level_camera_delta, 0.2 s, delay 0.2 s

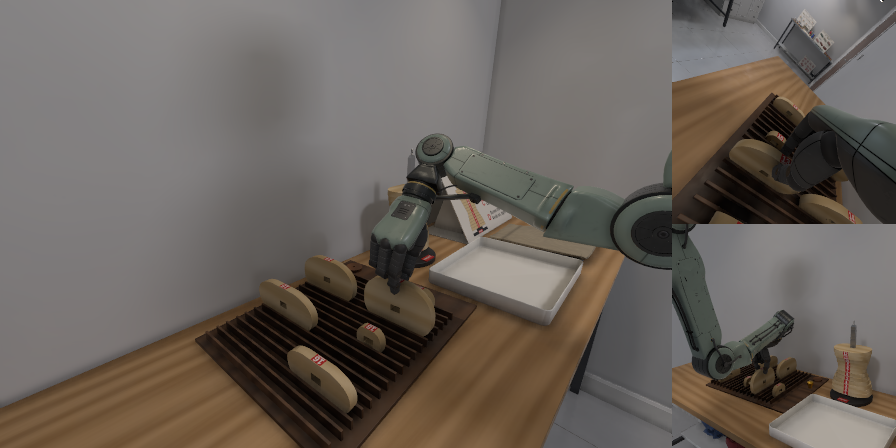R 116 301 539, -6 100 6, -68 0 -74, 2, tips 20 41 149, 21 71 150, 8 53 88, -13 49 78. Camera 416, -1 31 95, 100 2 0

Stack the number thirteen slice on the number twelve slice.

R500486500500500500498t502521493i504480492m500500494r500500494
